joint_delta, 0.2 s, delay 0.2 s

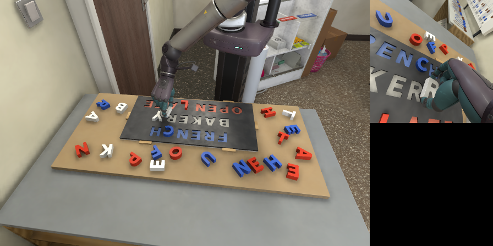R joints -28 64 -52 115 -54 -53 65, 523 -62 78, 0 0 -100, 99 17 0, 30, tips 15 15 124, 15 75 126, 6 45 63, -10 43 56, -22 42 51. Torso joints 778. Base. Camera 1062 348 682, -60 -36 -71, -50 86 -2

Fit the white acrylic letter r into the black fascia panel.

R502517512502492444425484t500513498i501486498m500500500r500500500l501500501
